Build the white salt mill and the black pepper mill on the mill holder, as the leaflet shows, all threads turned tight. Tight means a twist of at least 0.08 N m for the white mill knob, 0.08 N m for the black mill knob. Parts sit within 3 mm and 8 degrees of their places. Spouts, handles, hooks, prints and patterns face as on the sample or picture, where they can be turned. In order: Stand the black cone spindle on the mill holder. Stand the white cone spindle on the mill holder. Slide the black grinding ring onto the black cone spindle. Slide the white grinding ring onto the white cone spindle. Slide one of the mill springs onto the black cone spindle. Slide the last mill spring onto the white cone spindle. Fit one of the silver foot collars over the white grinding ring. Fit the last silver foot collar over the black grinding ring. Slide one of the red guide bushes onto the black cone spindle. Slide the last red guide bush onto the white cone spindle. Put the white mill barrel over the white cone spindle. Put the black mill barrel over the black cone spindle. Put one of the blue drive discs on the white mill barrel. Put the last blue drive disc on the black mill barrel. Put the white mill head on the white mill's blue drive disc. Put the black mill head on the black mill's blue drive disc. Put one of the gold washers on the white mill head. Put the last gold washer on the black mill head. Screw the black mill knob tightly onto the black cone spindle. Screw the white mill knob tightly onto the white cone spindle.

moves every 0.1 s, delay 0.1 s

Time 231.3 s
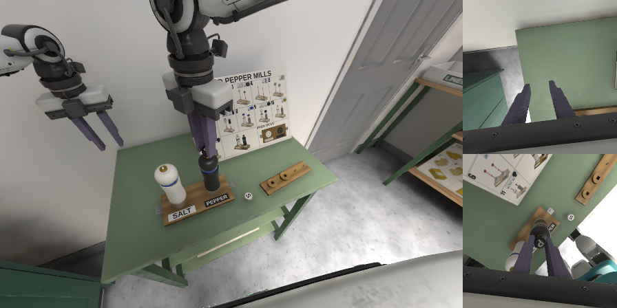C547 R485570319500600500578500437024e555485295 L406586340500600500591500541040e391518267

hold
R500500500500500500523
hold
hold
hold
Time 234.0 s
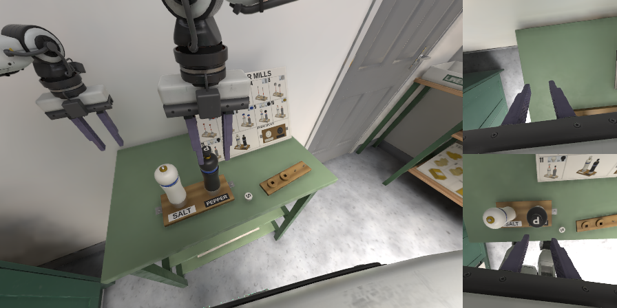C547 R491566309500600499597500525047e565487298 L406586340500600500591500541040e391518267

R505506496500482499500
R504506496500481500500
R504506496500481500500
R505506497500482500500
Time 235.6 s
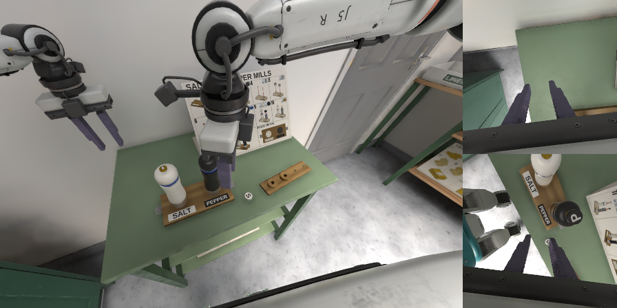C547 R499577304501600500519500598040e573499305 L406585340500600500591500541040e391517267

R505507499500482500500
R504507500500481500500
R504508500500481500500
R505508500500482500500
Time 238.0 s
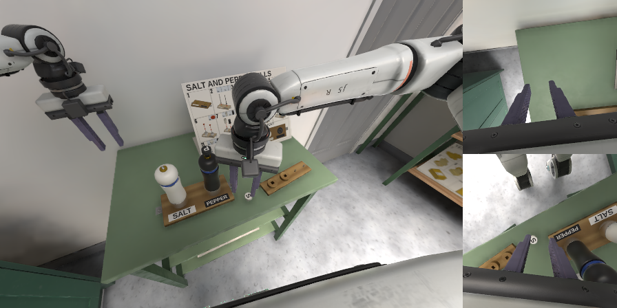C547 R510596306500600500402500520040e584517309 L406586340500600500591500541040e391518267

R504509503500481500500
R504509503500481500500
R504508503500482500500
R504508504500482500500
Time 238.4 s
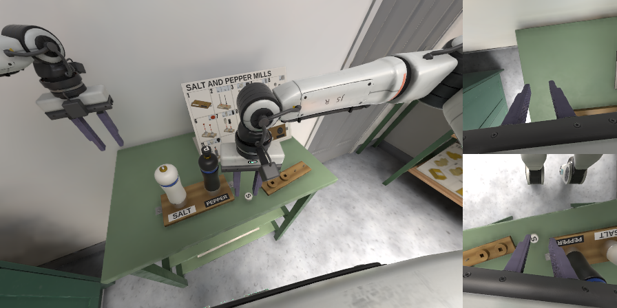C547 R511600307500600500400500495040e586521310 L406586340500600500591500541040e391518267

R504509504500481500500
R504509504500481500500
R504509504500481500500e502502499
R504509504500482500500e502501499
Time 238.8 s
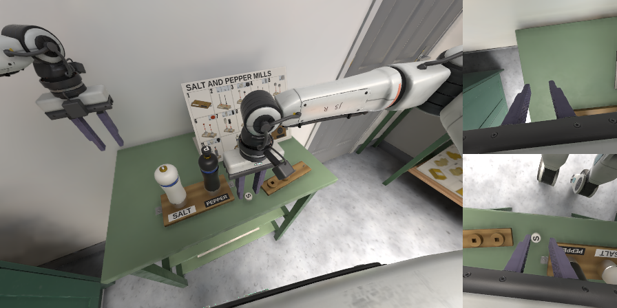C547 R513604309500600500406500466040e588524310 L406586340500600500591500541040e391518267

R503508504500483500500e502505500
R502507503500486500500
R502505502500490500500
R501502501500495500500
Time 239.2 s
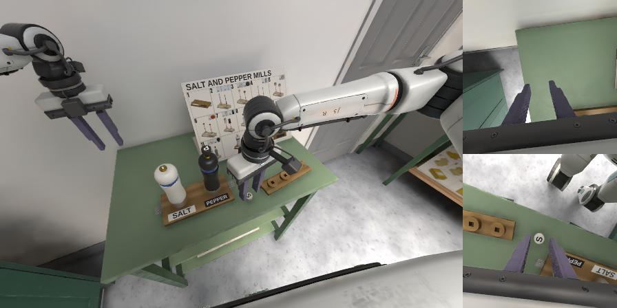C547 R515608310500600499420500441040e588525310 L406585340500600500591500541040e391517267

hold
hold
R500503500
R500507501
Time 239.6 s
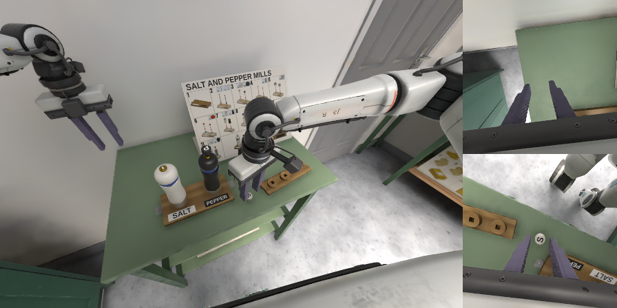C547 R515608311500600499422499437040e589526310 L406585340500600500591500541040e391517267

R500512500501500500500
R499514500
R499511500
R500507500
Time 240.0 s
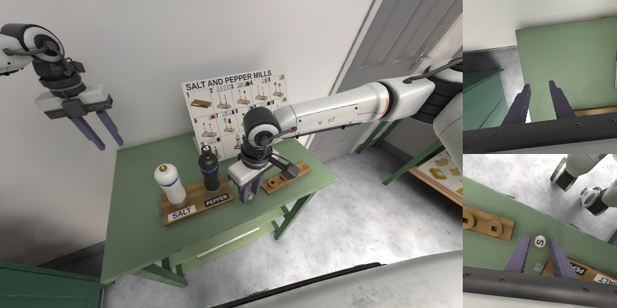C547 R515613311500600500422500437040e588528310 L406585340500600500591500541040e391517267

hold
hold
R500500500500500500478
hold
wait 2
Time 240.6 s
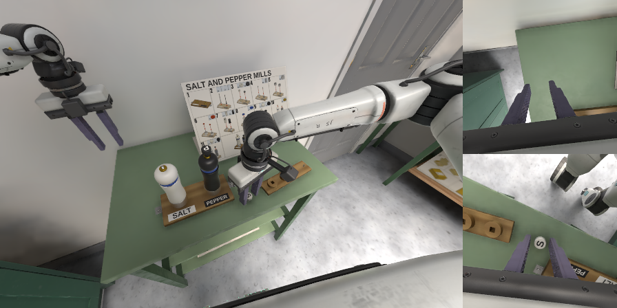C547 R515615311500600500422500437040e588529310 L406585340500600500591500541040e391517267

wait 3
R500500500500500500494
hold
hold
R499494500
R498486500
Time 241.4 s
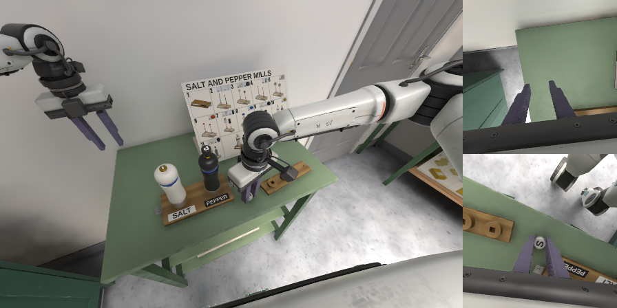C547 R515615311500600500422500437024e588529310 L406585340500600500591500541040e391517267

R494474497500499500500
R489465493
R480458490500498499500e481476502
R473456488499497499500e473475503
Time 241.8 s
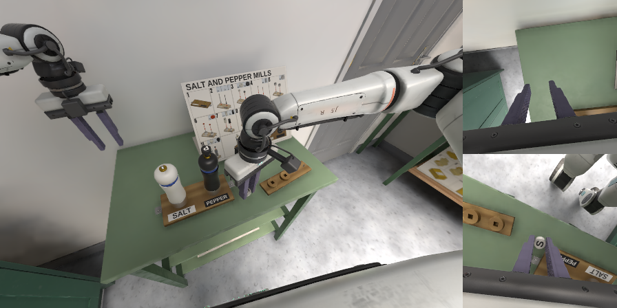C547 R513606310500600500423500436024e586524310 L406585340500600500591500541040e391517267

R468457488499496499500e469476502
R466459489499496500500e466478500
R462462491500495500500e463480499
R459464494500494500500e460482498
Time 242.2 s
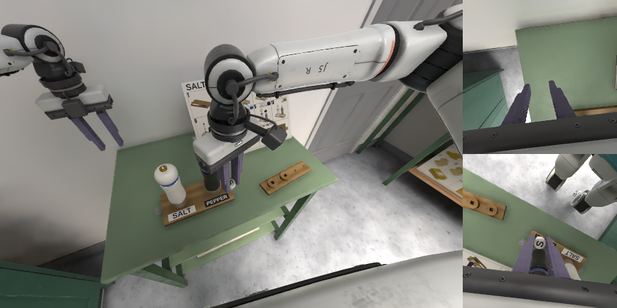C547 R501587305501600500426501433024e573513311 L406586340500600500591500541040e391518267

R456468497500494501500e457486496
R453472502500494501500e456488493
R452478507500494501500
R454484511501493501500
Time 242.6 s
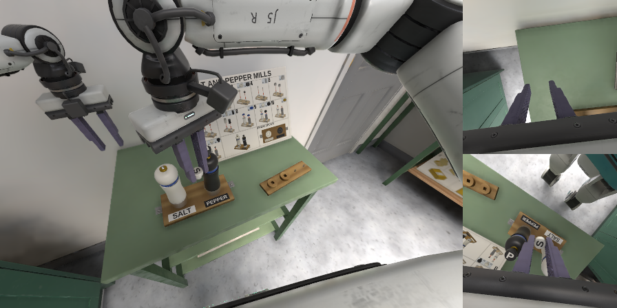C547 R479570303501600499433500426024e553506309 L406586340500600500591500541040e391518267

R461492513501494501500
R469497513501496501500
R479500511501497501500
R487501507501498501500
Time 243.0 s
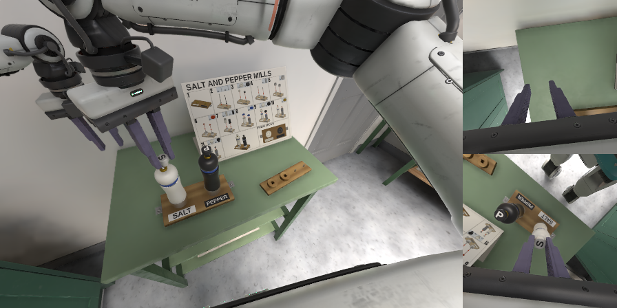C547 R462566308501600499440500420024e536507305 L406586340500600500591500541040e391517267

R494501504
hold
hold
hold
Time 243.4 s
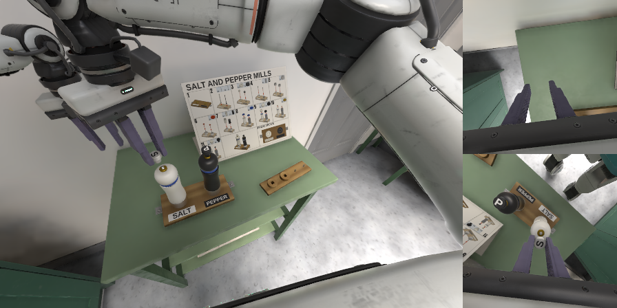C547 R458566310500600500441500419024e532508304 L406586340500600500591500541040e391517267

R501500499
R502501498
R503502498
R503503498
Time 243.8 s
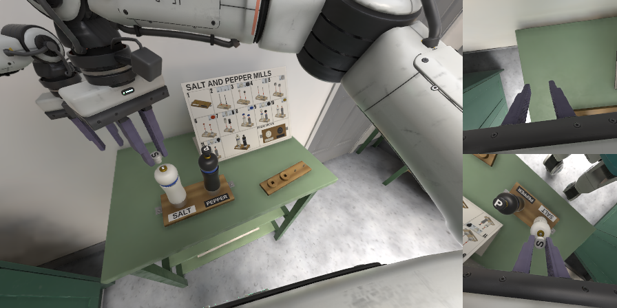C547 R459566309500600500441500419024e533508304 L406586340500600500591500541040e391517267

R503503497
R503503497
R503503498
R501504499
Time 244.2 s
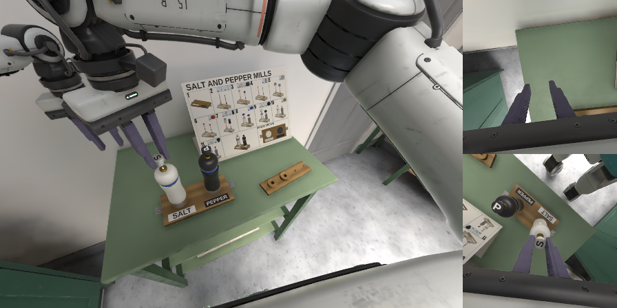C547 R460567308500600500441500419024e535508305 L406586340500600500591500541040e391518267

R500505500
R500505500
R500499500
hold
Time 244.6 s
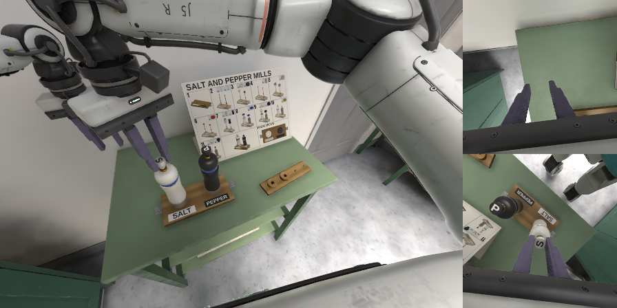C547 R460569308500600500441500419024e535509305 L406586340500600500591500541040e391517267

hold
R500500500
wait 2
R499496501
R498493501
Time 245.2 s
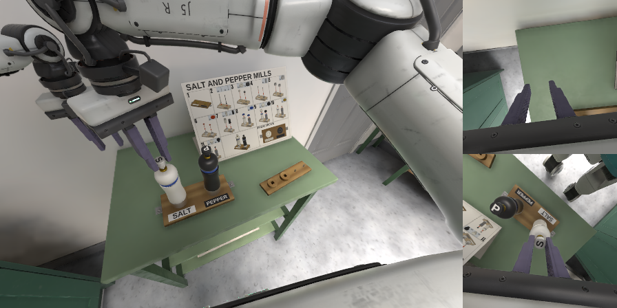C547 R460569308500600500441500419024e535508305 L406586340500600500591500541040e391517267

R496493503
R494494505500499500500
hold
R498499501
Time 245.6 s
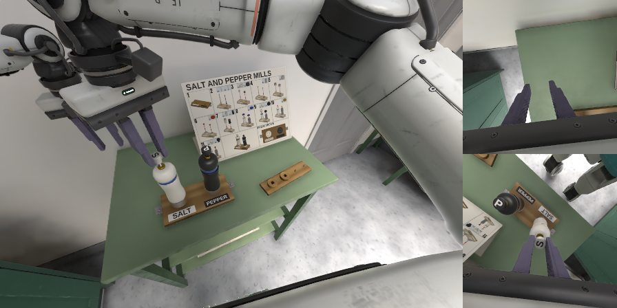C547 R458566309501600500442500419024e533508304 L406586340500600500591500541040e391518267

hold
R500500500
hold
R501501499
R502502498
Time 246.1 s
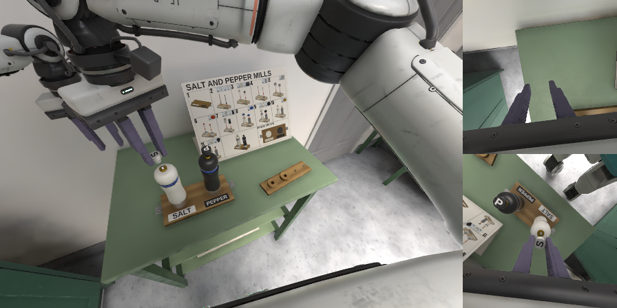C547 R458566309500600500442500419024e532508304 L406586340500600500591500541040e391517267

R503503498
R503503497
R503503497
R503503498
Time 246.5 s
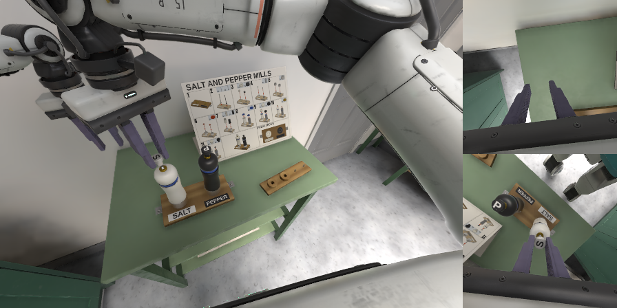C547 R459567308500600500442500419024e534508305 L406586340500600500591500541040e391518267

R502503499
R501504499
R500505500
R500504500
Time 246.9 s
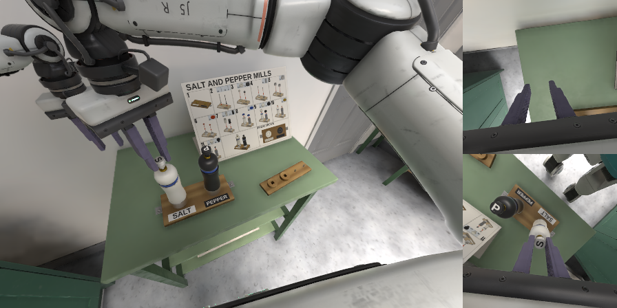C547 R460569308500600500442500419024e535509305 L406586340500600500591500541040e391518267

R500500500
hold
hold
hold
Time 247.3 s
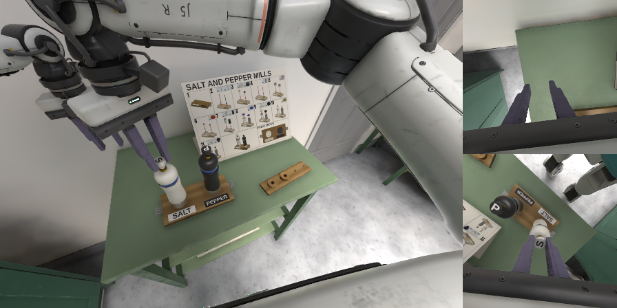C547 R460569308500600500442500419024e535509305 L406586340500600500591500541040e391518267

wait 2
R500500500500513500500
R500500500500527500500
R500500500500539500500
R499500500500548500500
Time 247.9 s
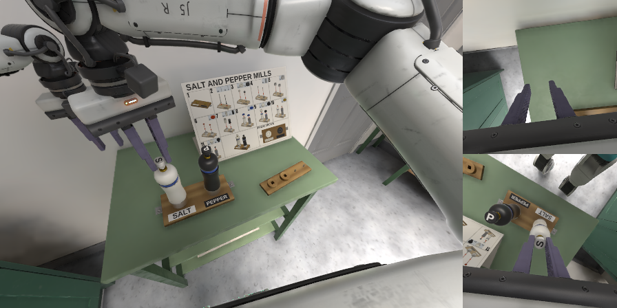C547 R460569308500600500427500432024e535508305 L406586340500600500591500541040e391518267

R499500500500552500500
R499500500500553500500e501489495
R500500500500553500500
R500500500500553501500
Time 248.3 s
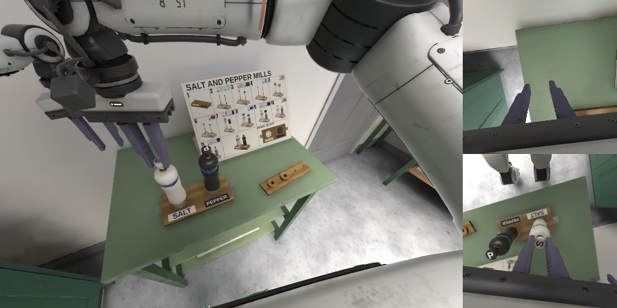C547 R460569308501600500401501512024e534505303 L406586340500600500591500541040e391518267

R500500500500553501500
R499500500500553500500e499488492
R499500500500553500500
R500500500500553500500
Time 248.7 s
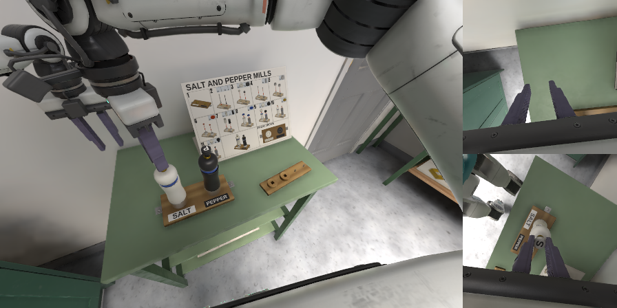C547 R460569308500600500440500580024e534500301 L406586340500600500591500541040e391517267

R500500501500553500500
R500500501500553500500
R500500500501553500500e497486489
R500500500501553500500
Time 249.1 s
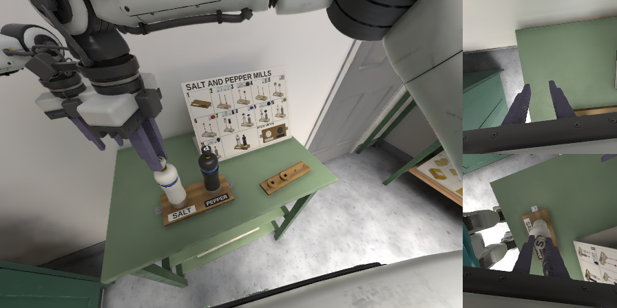C547 R460569308500600499517501598024e534495298 L406585340500600500591500541040e391517267

R500500500500553500500
R500501501500553500500
R501501500500554500500e495487487
R501501500500554500500
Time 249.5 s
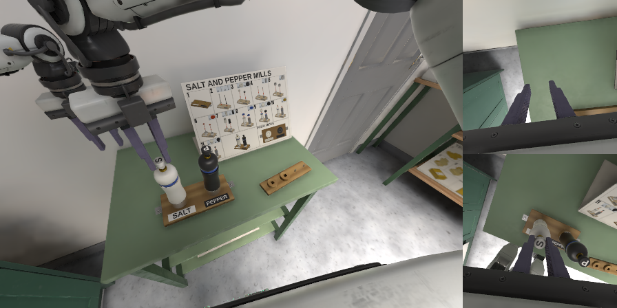C547 R460569308499600500584500555024e533490293 L406585340500600500591500541040e391517267

R500501500500553499500
R500501500500553499500
R500501500500553500500e498496494
R501501500500553500500e501500500
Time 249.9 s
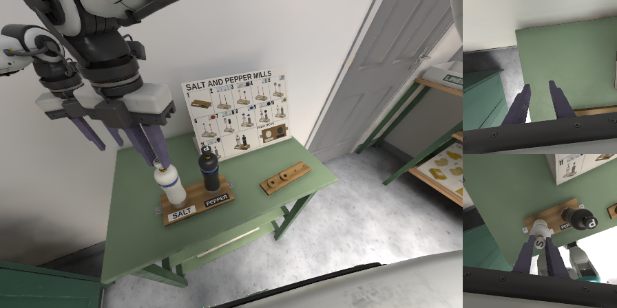C547 R460569308500600500597500476024e530485287 L406586340500600500591500541040e391518267

R501501500500553500500e501501502
R500501500500551500500
R500501499500543500500
R500501499500532500500
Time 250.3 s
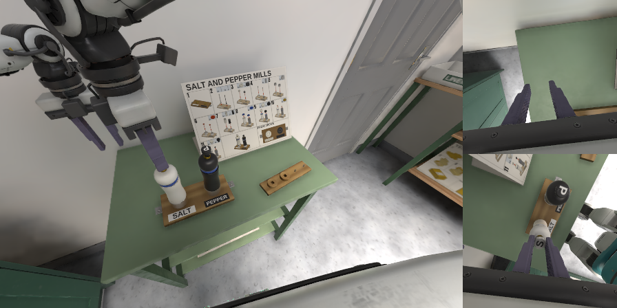C547 R460569308500600500559500419024e530484286 L406586340500600500591500541040e391517267

R500501500500517500500
hold
hold
R500501500499500500510
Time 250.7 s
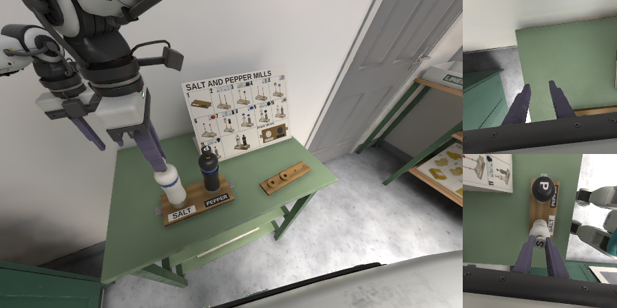C547 R460569308500600501532501405024e529483283 L406586340500600500591500541040e391518267

R500501500500500500509
hold
hold
R499499500499497500500
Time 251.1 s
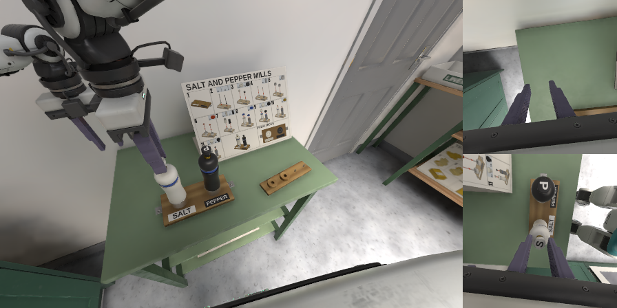C547 R460570308500600501531501405033e529483283 L406586340500600500591500541040e391517267

R499499500499487500500
R500500500500475500500
R500500500500462500500
R500500500500451500500
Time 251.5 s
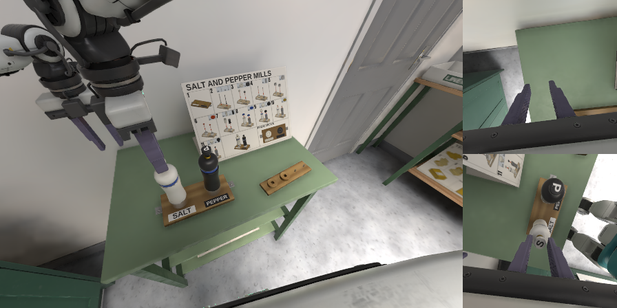C547 R460569308500600500556500417033e530484286 L406586340500600500591500541040e391517267

R500500500500447500500
R500500500500447500500
R500500500500447500500
R500500500500447500500
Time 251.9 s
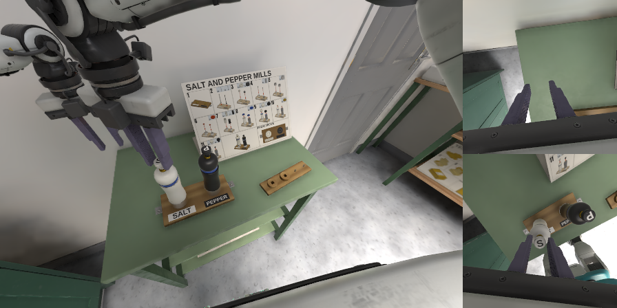C547 R460569308500600500596500473033e532489292 L406586340500600500591500541040e391517267

R500500500500447500500
R500500501500447501500
R500500500500447500500
R500500499500446500500
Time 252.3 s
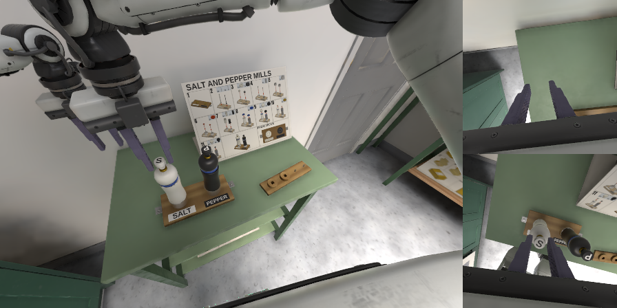C547 R460569308500600500580500560033e534495297 L406586340500600500591500541040e391517267

R500500500500446500500e501509507
R500501500500447500500
R499500500500447500500
R500500500500447500500
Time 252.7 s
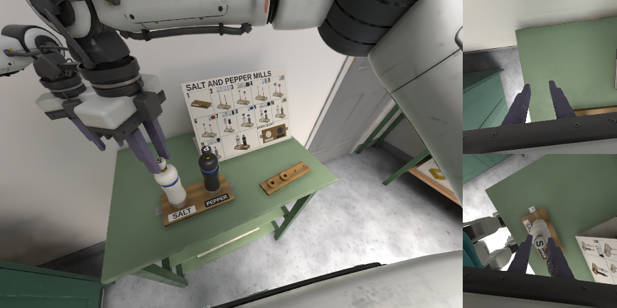C547 R460570308500600500511500599033e535500301 L406586340500600500591500541040e391518267

R500500500500447500500
R500500499500447500500
R500500500500447500500
R500501500500446499500e499507502
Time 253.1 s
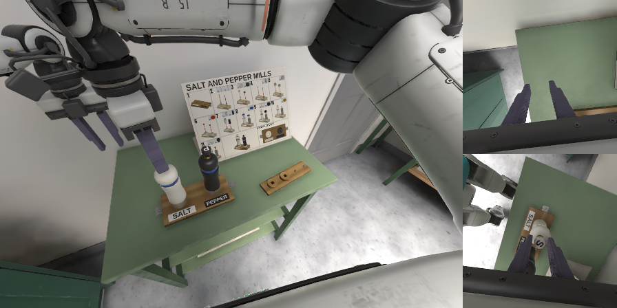C547 R460569308500600500435500576033e535505304 L406586340500600500591500541040e391518267

R500500500500446499500
R500500500500447500500
R500500500500447500500
R500500500500447500500
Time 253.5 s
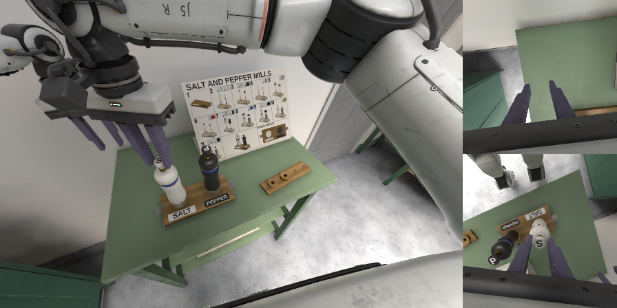C547 R460569308500600500400500504033e535508305 L406585340500600500591500541040e391517267

R499500500500447500500
R500500500500448499500
R500500500500456500500
R500500500500468500500
